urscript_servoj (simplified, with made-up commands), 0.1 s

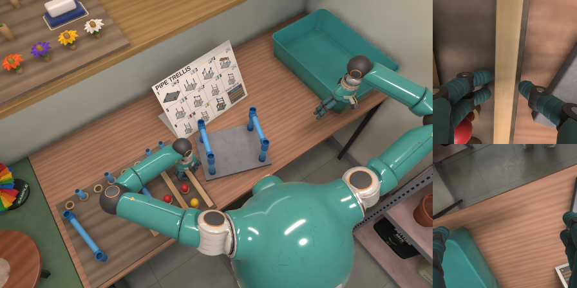R joints 90 96 -54 116 112 -101 -45, 375 -342 1099, 0 0 -100, 0 100 0, 126, tips 0 -75 146, 12 74 147, -12 74 147. L joints 73 77 -71 122 -98 77 -9, 385 261 858, 0 0 -100, 32 -95 0, 31, tips 0 24 145, 12 -23 147, -12 -24 146. Torso joints 465. Base. Camera -172 262 2093, 47 -11 -88, -27 -96 -3
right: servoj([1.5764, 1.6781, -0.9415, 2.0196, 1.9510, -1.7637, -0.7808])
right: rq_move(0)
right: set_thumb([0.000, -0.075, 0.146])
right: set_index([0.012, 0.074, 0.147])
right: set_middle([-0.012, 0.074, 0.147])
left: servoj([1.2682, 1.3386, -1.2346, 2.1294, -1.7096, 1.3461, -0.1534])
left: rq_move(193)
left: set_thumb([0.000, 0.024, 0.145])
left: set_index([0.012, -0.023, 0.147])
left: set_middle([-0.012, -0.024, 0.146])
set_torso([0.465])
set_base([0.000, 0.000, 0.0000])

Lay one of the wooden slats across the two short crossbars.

left: rq_move(209)
left: set_thumb([0.000, 0.021, 0.145])
left: set_index([0.012, -0.019, 0.146])
left: set_middle([-0.012, -0.020, 0.146])
set_base([0.000, 0.000, -0.0001])
